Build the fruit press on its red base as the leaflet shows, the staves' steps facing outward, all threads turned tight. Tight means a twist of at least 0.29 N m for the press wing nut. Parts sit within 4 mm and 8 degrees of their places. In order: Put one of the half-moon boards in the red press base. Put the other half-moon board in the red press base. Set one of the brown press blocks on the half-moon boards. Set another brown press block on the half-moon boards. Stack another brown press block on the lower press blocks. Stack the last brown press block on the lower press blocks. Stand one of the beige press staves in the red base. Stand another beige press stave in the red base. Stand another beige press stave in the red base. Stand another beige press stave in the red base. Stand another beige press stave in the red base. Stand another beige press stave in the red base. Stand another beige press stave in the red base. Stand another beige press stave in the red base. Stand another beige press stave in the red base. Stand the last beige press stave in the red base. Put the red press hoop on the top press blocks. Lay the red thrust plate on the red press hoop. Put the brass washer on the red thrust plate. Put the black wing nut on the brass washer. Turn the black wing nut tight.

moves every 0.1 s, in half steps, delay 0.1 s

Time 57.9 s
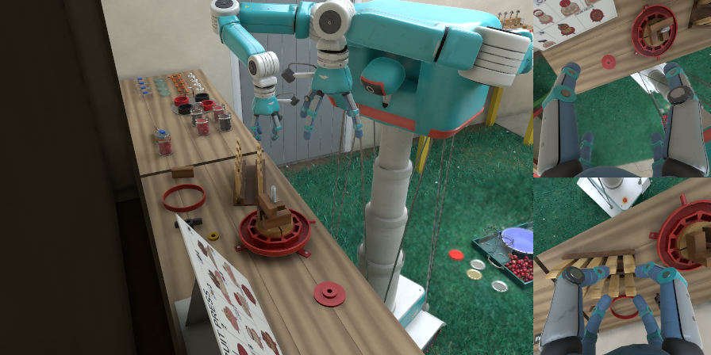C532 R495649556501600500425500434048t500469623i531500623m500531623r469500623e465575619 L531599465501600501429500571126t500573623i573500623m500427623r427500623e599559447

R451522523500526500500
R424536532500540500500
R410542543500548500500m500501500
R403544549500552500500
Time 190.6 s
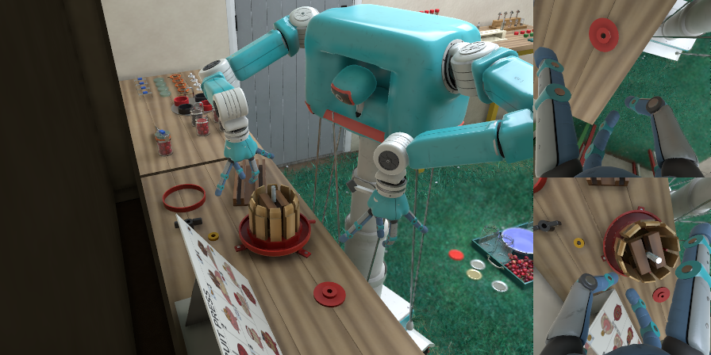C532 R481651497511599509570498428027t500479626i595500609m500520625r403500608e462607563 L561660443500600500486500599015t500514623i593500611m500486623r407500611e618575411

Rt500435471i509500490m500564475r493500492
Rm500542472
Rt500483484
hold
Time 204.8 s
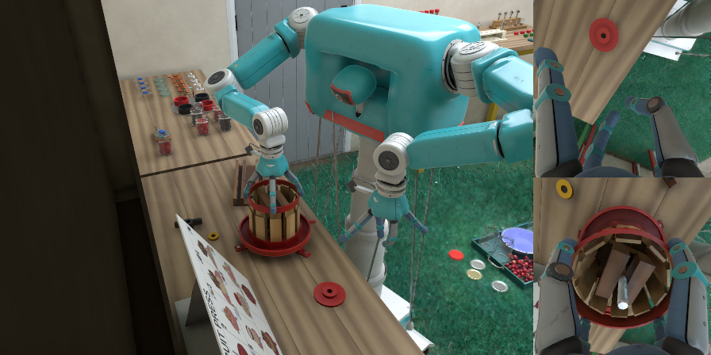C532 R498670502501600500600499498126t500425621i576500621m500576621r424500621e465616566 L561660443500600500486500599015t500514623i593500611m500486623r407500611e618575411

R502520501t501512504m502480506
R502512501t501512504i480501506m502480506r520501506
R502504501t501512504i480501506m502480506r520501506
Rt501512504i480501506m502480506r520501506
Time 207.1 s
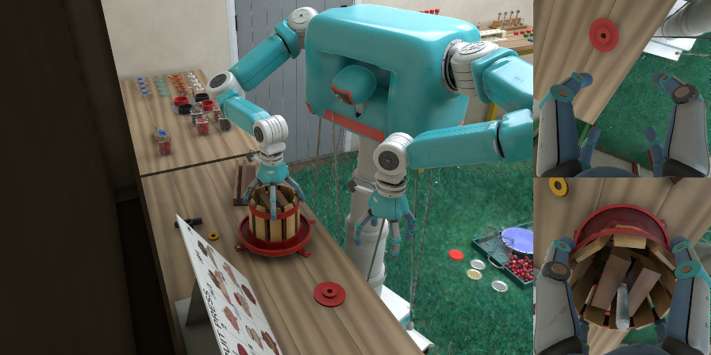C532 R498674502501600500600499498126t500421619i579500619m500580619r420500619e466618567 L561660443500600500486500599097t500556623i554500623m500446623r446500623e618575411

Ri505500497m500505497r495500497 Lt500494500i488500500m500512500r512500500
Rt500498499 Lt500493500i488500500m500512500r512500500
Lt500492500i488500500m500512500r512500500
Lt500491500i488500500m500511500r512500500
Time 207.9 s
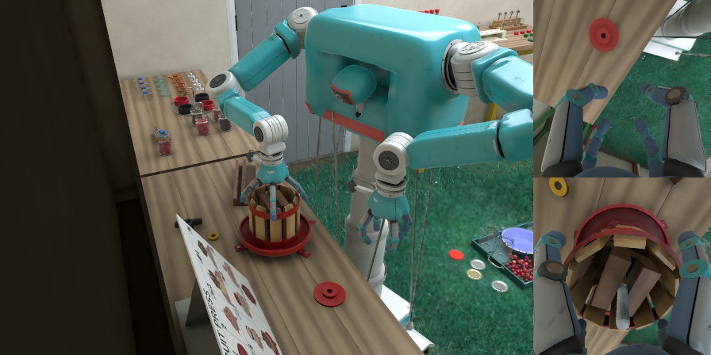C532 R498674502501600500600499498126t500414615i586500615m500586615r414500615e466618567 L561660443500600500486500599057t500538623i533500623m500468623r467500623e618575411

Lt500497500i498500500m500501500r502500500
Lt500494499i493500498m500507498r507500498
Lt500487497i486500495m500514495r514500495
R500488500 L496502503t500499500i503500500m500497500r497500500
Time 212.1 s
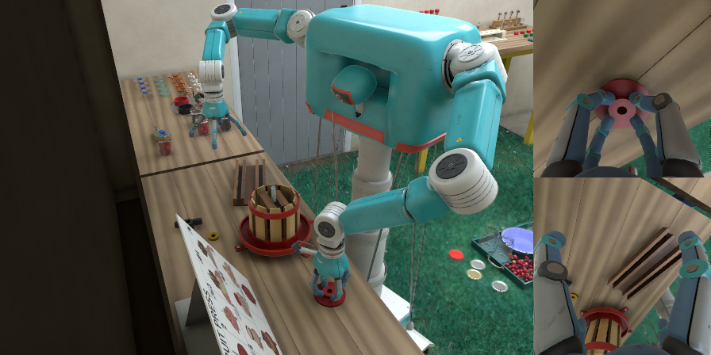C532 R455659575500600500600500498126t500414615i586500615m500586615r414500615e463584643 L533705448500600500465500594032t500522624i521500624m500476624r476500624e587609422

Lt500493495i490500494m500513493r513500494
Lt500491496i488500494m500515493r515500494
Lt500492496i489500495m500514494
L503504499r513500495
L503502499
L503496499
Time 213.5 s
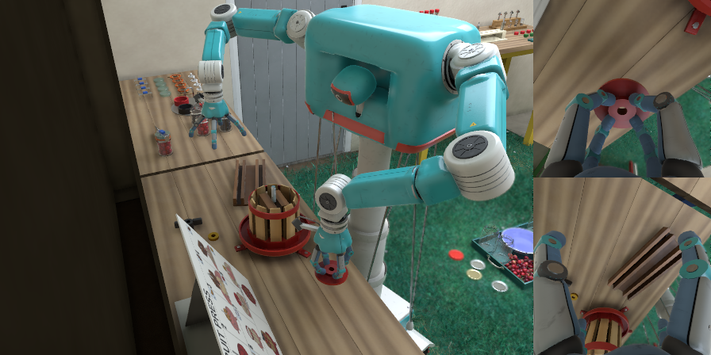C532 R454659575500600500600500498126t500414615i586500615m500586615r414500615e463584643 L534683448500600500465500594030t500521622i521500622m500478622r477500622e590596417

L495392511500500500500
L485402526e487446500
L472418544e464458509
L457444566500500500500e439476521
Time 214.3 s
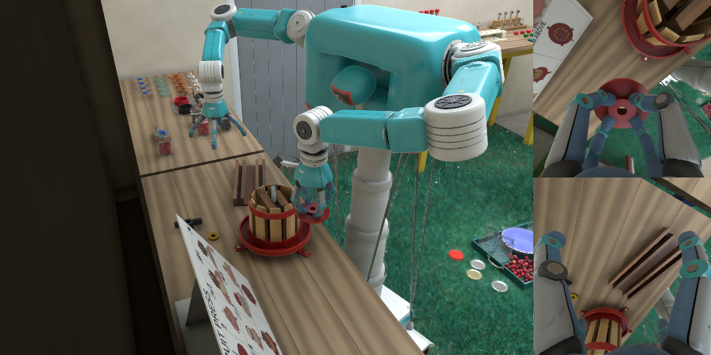C532 R454659575500600500600500498126t500414615i586500615m500586615r414500615e463584643 L521653467500600500465500594030t500521622i521500622m500478622r477500622e575581422

L442496592
L442496592
L444496588
L449498582
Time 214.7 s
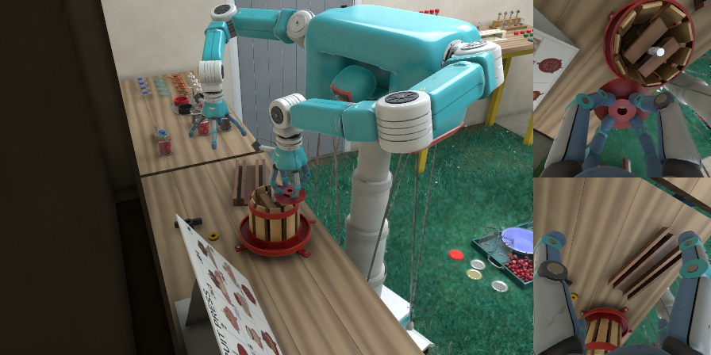C532 R454659575500600500600500498126t500414615i586500615m500586615r414500615e463584643 L510653484500600501465500594030t500521622i521500622m500478622r477500622e558583435

L457498570
L470506548
L486514524m499513495r513500495
L496512509m499513495
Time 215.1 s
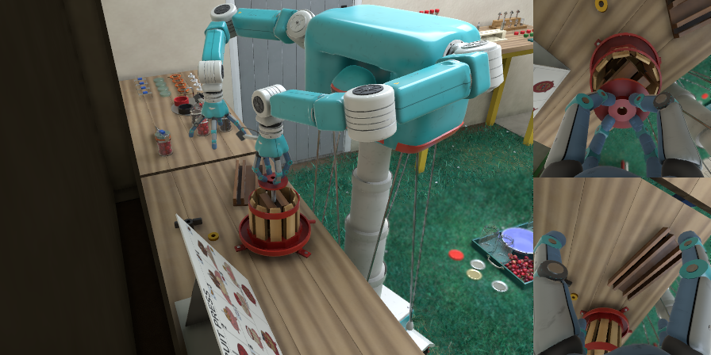C532 R454659575500600500600500498126t500414615i586500615m500586615r414500615e463584643 L499654501500600501465500594030t500521622i521500622m500478622r477500622e547585449

Lm499513494
Lm499513494
Lm499513494
Lm499513495
L506500501m498513495
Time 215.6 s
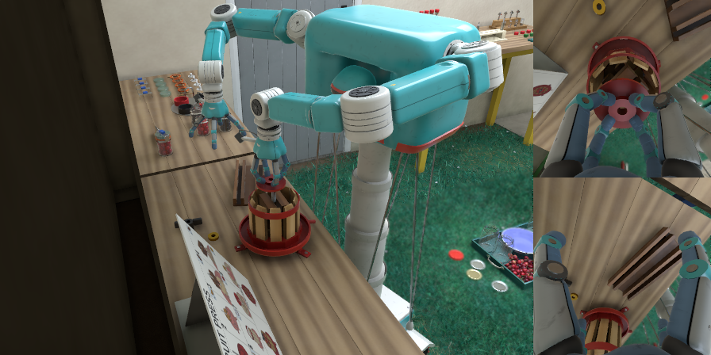C532 R454659575500600500600500498126t500414615i586500615m500586615r414500615e463584643 L498656502500600501465499594030t500521622i521500622m500478622r477500622e547587450

L512506503498500499500m498513494
L510508503m498513494
L505506503m498513494
L502506501m498513494
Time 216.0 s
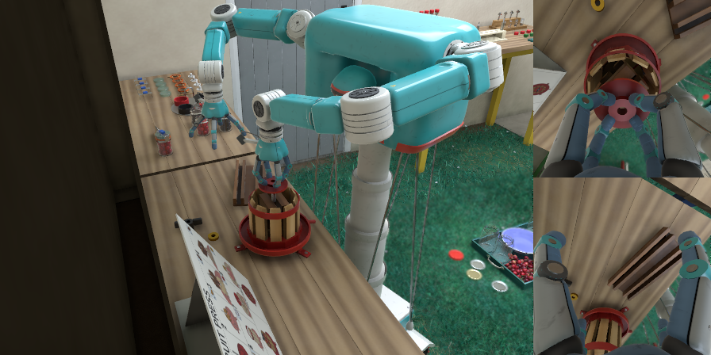C532 R454659575500600500600500498126t500414615i586500615m500586615r414500615e463584643 L500658502500600500465500594030t500521622i521500622m500478622r477500622e547588450

L502508501m498513494
Lm498513494
Lm498513494
Lm498513494
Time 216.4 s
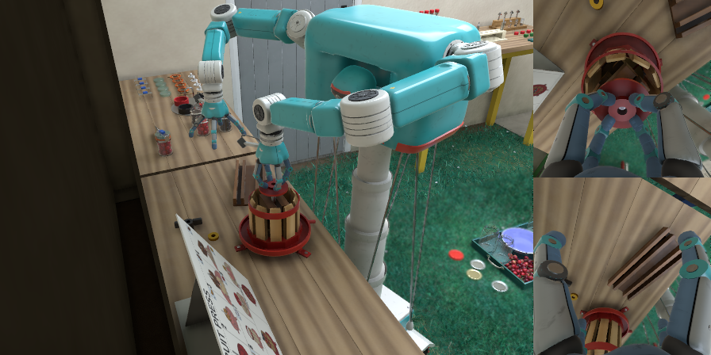C532 R454659575500600500600500498126t500414615i586500615m500586615r414500615e463584643 L500660503501600500465500594030t500521622i521500622m500478622r477500622e547589450

Lm498513494
L500498500t500493497i490501495m498513494
L500510500i490501495m498513494
L502522501m498513495r513501495
L502528501i490501496m498513495r513501495
L502528501i490501496m498513495r513501495
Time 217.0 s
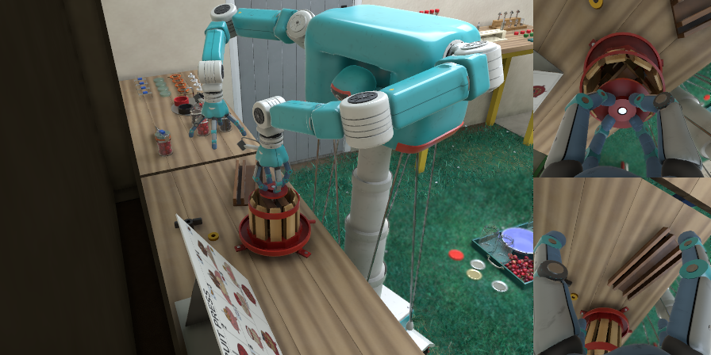C532 R454659575500600500600500498126t500414615i586500615m500586615r414500615e463584643 L500663503500600500465500594030t500521622i521500622m500478622r477500622e547590451

L501524503i490501496m498513495r513501495
L501518503m498513494
L502508501m498513494r513501494
L502500501m498513494r513501494
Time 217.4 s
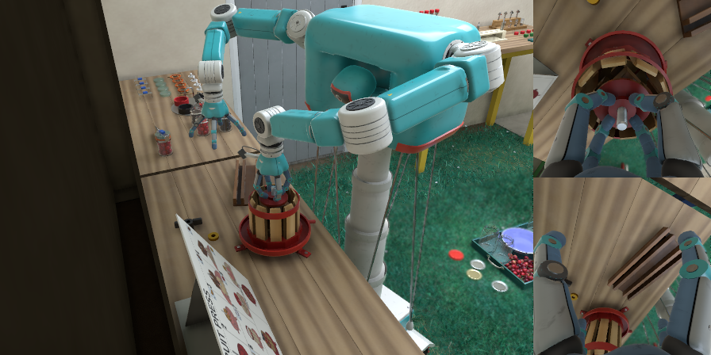C532 R454659575500600500600500498126t500414615i586500615m500586615r414500615e463584643 L500669503501600500465500594030t500521622i521500622m500478622r477500622e547594452

Li489501496m498513495r513501495
Li489501496m498513495r513501495
Li489501496m498513495r513501495
Rt500502502i502500499m500498501r498500499 Li489501496m498513495r513501495
Rt500506505i505500497m500494504r495500497 Li489501495m498513494r513501494
Rt500510507i509500495m500489507r494500497 Li489501495m498513494r513501494
Rt500511507i506500496m500488507r492500495 Li489501495m498513494r513501494
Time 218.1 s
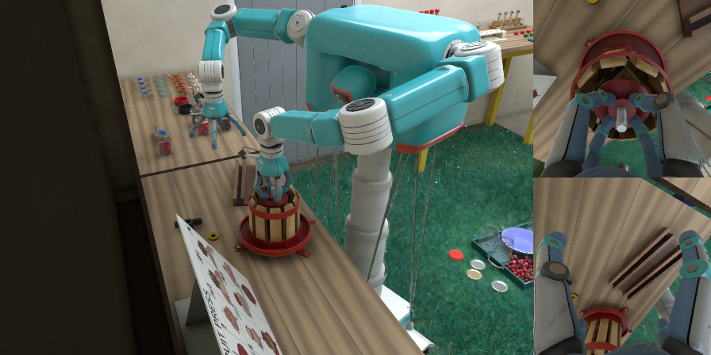C532 R454659575500600500600500498126t500416617i587500615m500585616r413500614e463584643 L500669503500600500465500594030t500521622i521500622m500478622r477500622e547594452

Rt500508504i504500497r494500496 Li490501496m498513495r513501495
Ri503500497r496500497 Li490501496m498513495r513501495
Li490501496m498513495r513501495
Li490501496m498513495r513501495
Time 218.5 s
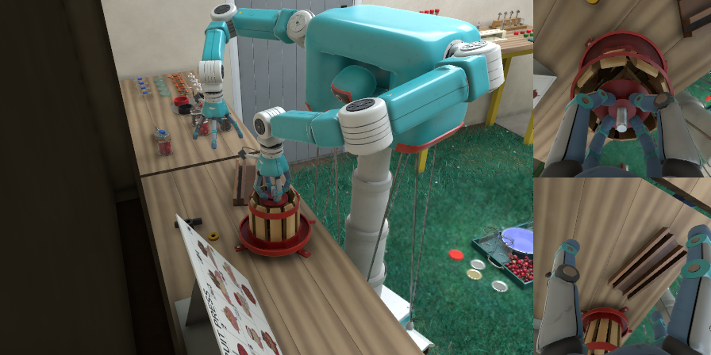C532 R454659575500600500600500498126t500427623i594500610m500574623r404500609e463584643 L500669503500600500465500594030t500521622i521500622m500478622r477500622e547594452

Rt500504500m500495500 L502500501t500494498i492501497m498510496r510501496
Rt500512500m500487500 Lt500498499i497500499m499503499r503500499
Rt500512500 Lt500501500i501500500m500499500r499500500
Rt500510500m500489500 Lt500502500i502500500m500498500r498500500
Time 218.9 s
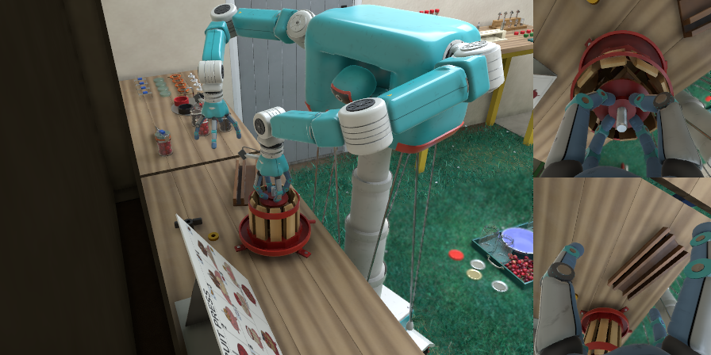C532 R454659575500600500600500498123t500432623i596500608m500568623r404500609e463584643 L500669503500600500465500594030t500521622i521500622m500478622r477500622e547594452

Rt500507500m500489500 Lt500503500i503500500m500497500r497500500
Rt500506500m500488500 Lt500503500i503500500m500497500r497500500
Rt500505500m500488500 Lt500503500i503500500m500497500r497500500
Rt500506500m500488499 Lt500503500
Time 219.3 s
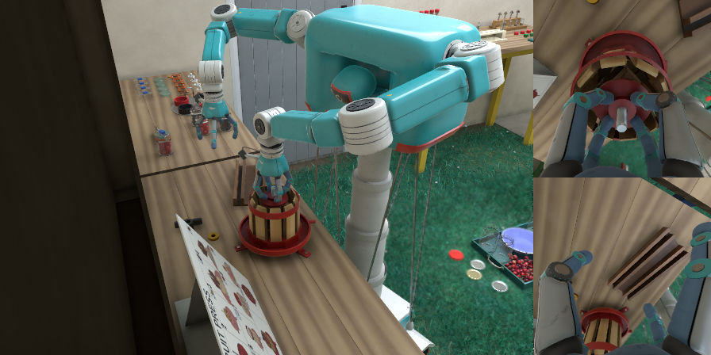C532 R454659575500600500600500498094t500444623i596500608m500552623r404500609e463584643 L500669503500600500465500594036t500524622i523500622m500475622r475500622e547594452

Rt500507500m500488496 Li503500500r497500500
Rt500508500m500488493 Lm500498501r498500501
Rt500508500m500487489 Lt500502501r498500501
Rt500508498m500489491 Lm500498501
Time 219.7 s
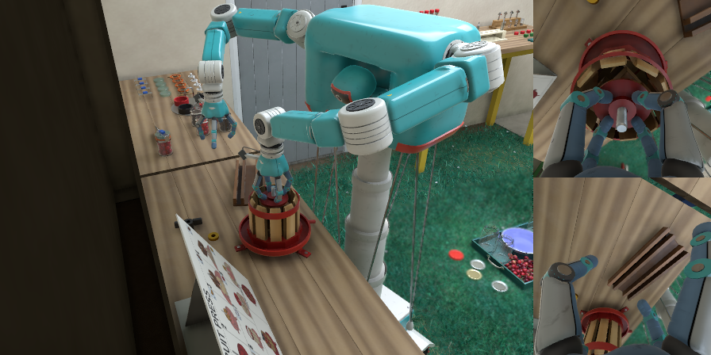C532 R454659575500600500600500498071t500452623i596500608m500537619r404500609e463584643 L500669503500600500465500594039t500526622i526500622m500474622r473500622e547594452

Rt500507496m500496495 Lt500501501i500500501
Rt500509493m500497498
Rt500511490 Li499500500m500498500
Rt500511492m500498499
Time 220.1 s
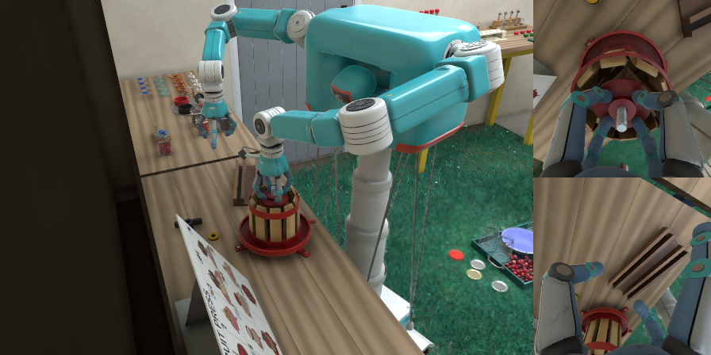C532 R454659575500600500600500498054t500463618i596500608m500530612r404500609e463584643 L500669503500600500465500594040t500526622i526500623m500473622r473500622e547594452

Rt500508498i500500501m500492497r501500501 Lm500498500
Rt500495504m500499500r500500499 Li499500500m500500501
Rt500498501 Lm500501500
Rt500501496
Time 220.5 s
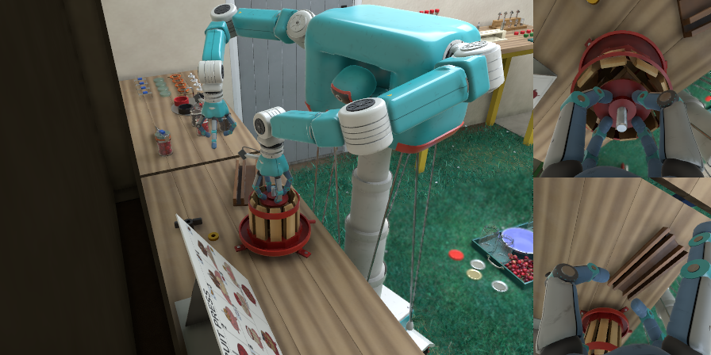C532 R454659575500600500600500498044t500468616i597500608m500525610r405500609e463584643 L500669503500600500465500594041t500526622i526500622m500472623r473500622e547594452

Rt500505495 Lt500499500
Rm500495498r498500498 Lm500501500
R501498498t500507497i497500502m500487493r500500499 L502498501m500501500
R502508483500502500500t500499500i500500499m500499499r497500497 L502482501
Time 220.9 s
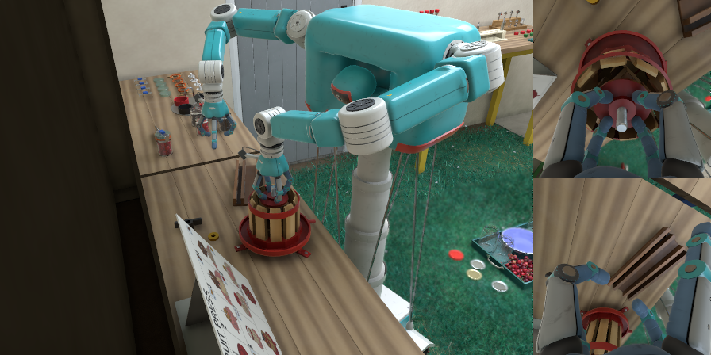C532 R454659575500600500600500498042t500472611i596500609m500527611r407500611e463584643 L500669503500600500465500594040t500526622i525500622m500473622r472500622e547594452

R500520462t500499500i501500499m500504502r498500498 L502464501
R501534438500504500500t500498501m500508504r498500498 L500444500t500501500i502500500m500499500r501500500
R501544420500504500500e471564426 L504438497t500502500i503500500r500500501
R501548411500504500500 L515454487t500503501i503500501m500498501
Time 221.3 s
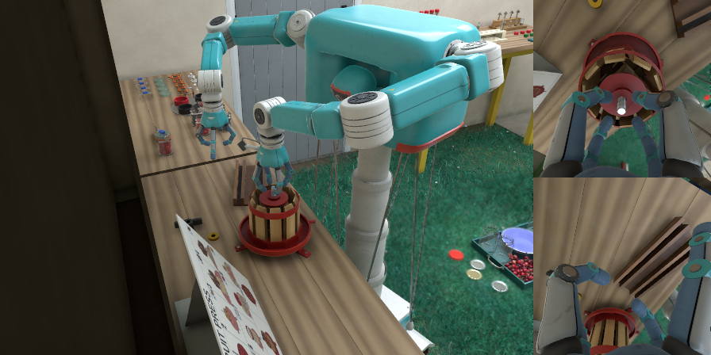C532 R454665565500600500600500496041t500472611i596500608m500526611r409500613e459592637 L500660503500600500465500594039t500526622i526500622m500473622r472500622e547590450

R501548410500506500500 L532478471
R504550409500506500500r496500497 L556492449
R502550408499506502500 L576496430
R502550408499506502500 L586498417
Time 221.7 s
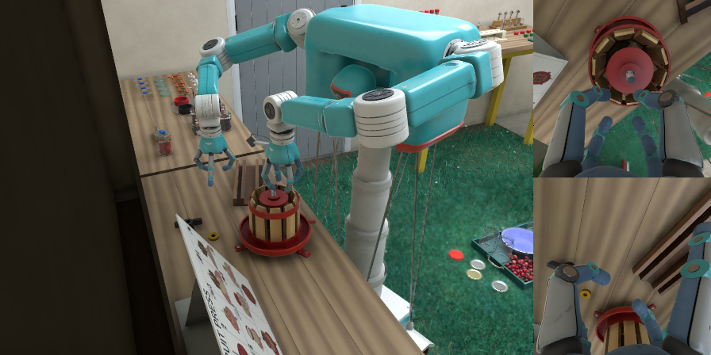C532 R454677545501600501600499492042t500472611i596500608m500527611r409500613e455606618 L509656494500600500465500594044t500528623i528500623m500471623r472500623e552585442

R502550408499506502500r497500497 L590498415
R501548410r497500497 L592498415
R501550410500504500500r497500497 L591498417
R500546413500506500500r498500498 L589498416
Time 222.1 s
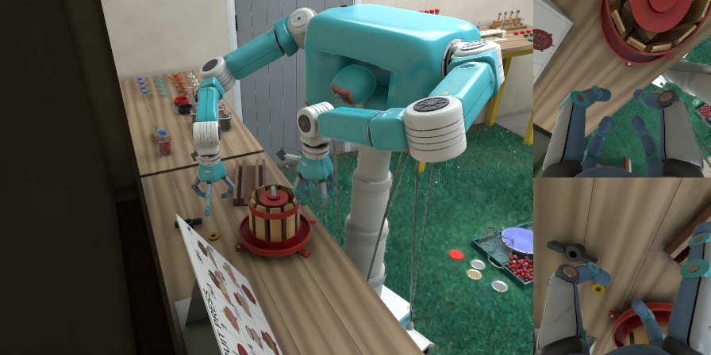C532 R454688525500600501599500488042t500472611i596500608m500527611r408500612e457616597 L528656475500600500465500594044t500529623i528500623m500471623r472500623e571583424

R502544419497506501500 L590500415
R502534436497504501500 L591498417e621476461
R502522459499502502500r496500496 L588498418e622470472
R501508480499502502500 L584498423e619470484
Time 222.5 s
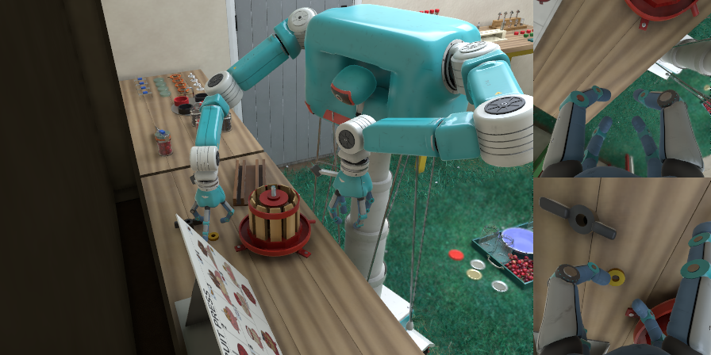C532 R454697510501600500599499485042t500472611i596500608m500527611r408500613e463622578 L545656459500600500465500594044t500529623i528500623m500471623r472500623e596579413

R500502496 L576500430
R499498502 L552508452
L530518475500500500500
L512514488
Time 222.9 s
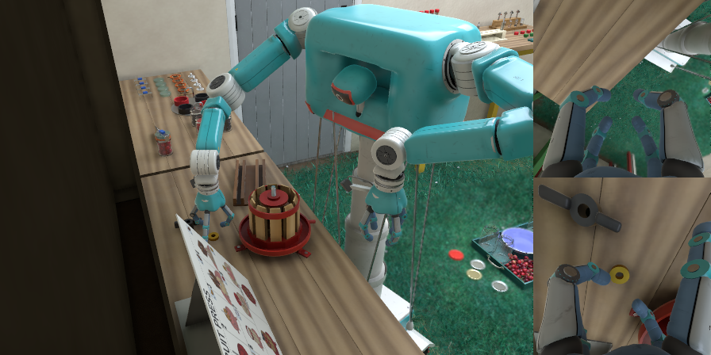C532 R454698508500600500599500484042t500472611i596500608m500527611r408500612e465622575 L560657444500600500465500594044t500529623i528500623m500471623r472500623e617574411

hold
hold
hold
R499514497
R498530495
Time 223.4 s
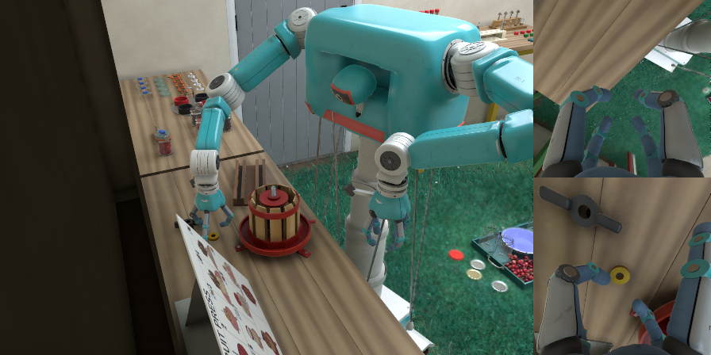C532 R453698508500600500599500484042t500472611i596500608m500527611r408500612e464622575 L561660443500600500465500594044t500529623i528500623m500471623r472500623e619575411

R500538496
R501538498
R502530501
R502522501
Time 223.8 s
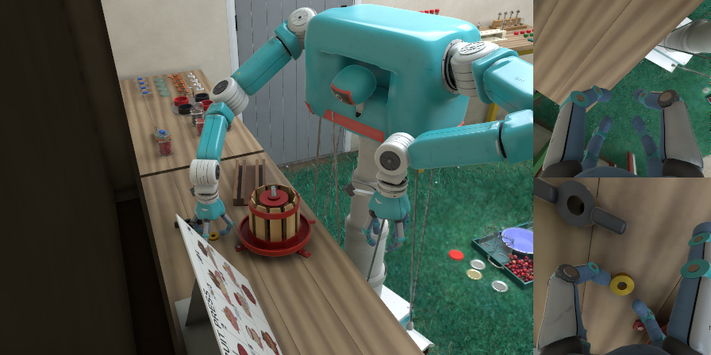C532 R453707507500600500599500484042t500472611i596500608m500527611r408500612e468625572 L561660443500600500465500594044t500529623i528500623m500471623r472500623e619575411

R502510501
hold
Rr495500496
hold
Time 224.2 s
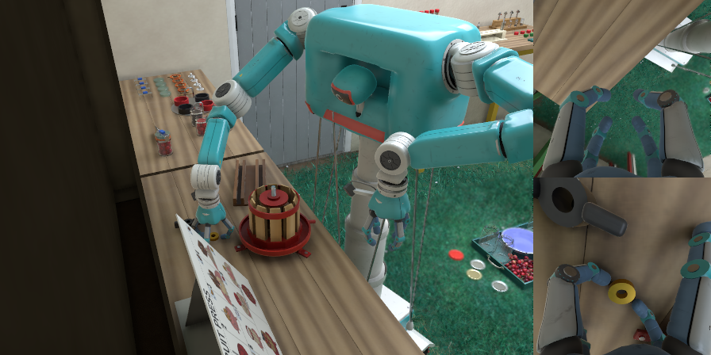C532 R453709507500600500599500484041t500473611i596500608m500527611r408500612e469626571 L561659443500600500465500594044t500529623i528500623m500471623r472500623e619575411

Rt500504501m500496501
Rt500512500m500489500r498500498
R499498502m500488500
Rt500508500m500491500
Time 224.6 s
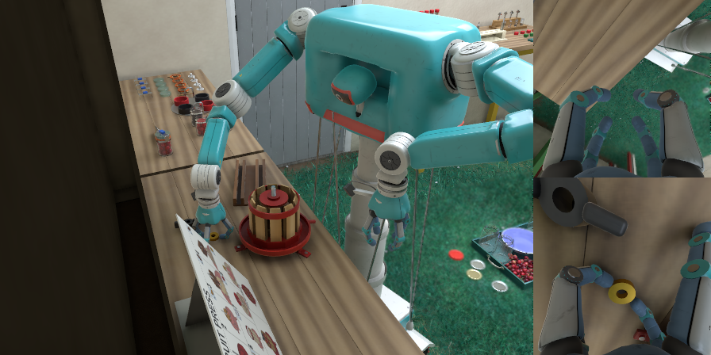C532 R453709507500600500599500484035t500476611i596500608m500524611r405500609e469626571 L561659443500600500465500594044t500529623i528500623m500471623r472500623e619575411

Rt500498499i499500501m500498498r499500499
Rt500500497i495500504m500495495r501500501
Rt500502496m500493494r504500503
Ri495500504m500494496r506500504
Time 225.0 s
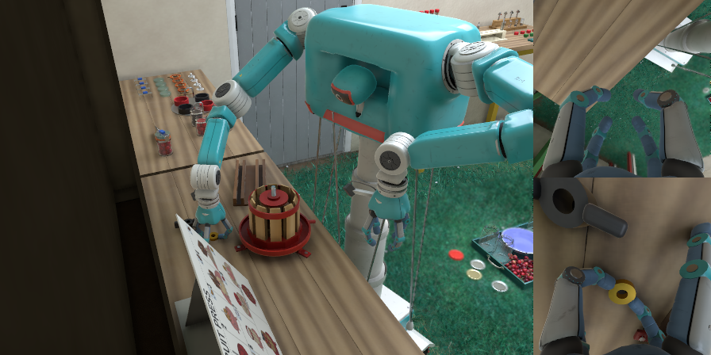C532 R453710507500600500599500484026t500480610i594500610m500520610r407500611e469626571 L561660443500600500465500594044t500529623i528500623m500471623r472500623e619575411

Rt500505498i495500504m500493498r507500505
Ri495500504r505500504
R502496501i495500504r506500504
R502492501t500505498i495500504
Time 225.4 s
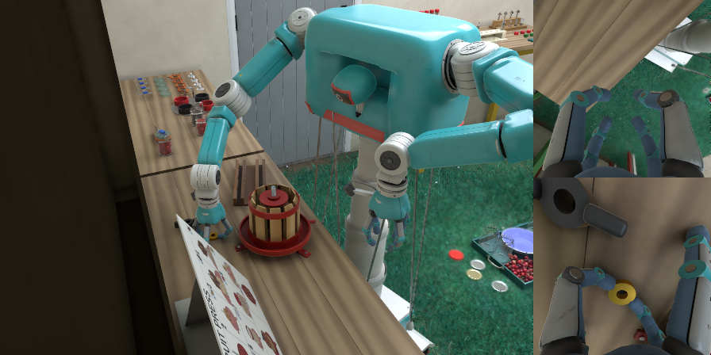C532 R453709507500600500599500484026t500480610i592500612m500519610r409500613e469626571 L561659443500600500465500594044t500529623i528500623m500471623r472500623e619575411

R502482501i495500504m500492496
R501458503i494500504r506500504
R500432500i494500504r506500503
R500402500
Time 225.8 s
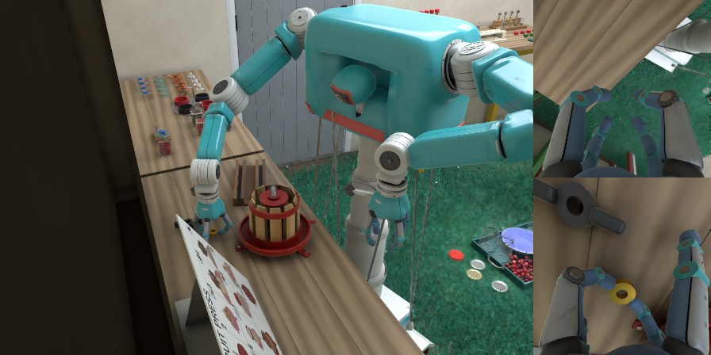C532 R453705507500600500599500484025t500480610i588500616m500519611r415500617e467625572 L561660443500600500465500594044t500529623i528500623m500471623r472500623e619575411

R502382501t500506497i494500503r506500503
R501370503i495500503r505500503
R505370503
R524376501501498498500i496500502r504500502
